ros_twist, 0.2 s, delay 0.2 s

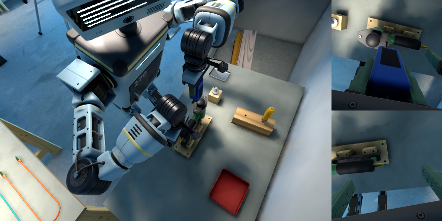R 407 -192 1035, 1 1 -100, 10 -99 -1, 110. L 390 -23 1138, -1 0 -100, 1 -100 0, 42. Base. Camera 594 -385 1673, -40 35 -85, 82 56 -15

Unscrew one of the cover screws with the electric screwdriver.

right_twist: {linear: {x: 0.000, y: 0.000, z: 0.000}, angular: {x: 0.00, y: 0.00, z: 0.00}}
right_gripper: {position: 0.110}
left_twist: {linear: {x: 0.001, y: -0.001, z: -0.007}, angular: {x: 0.00, y: 0.00, z: 0.00}}
left_gripper: {position: 0.032}
cmd_vel: {linear: {x: 0.000, y: 0.000}, angular: {z: 0.00}}
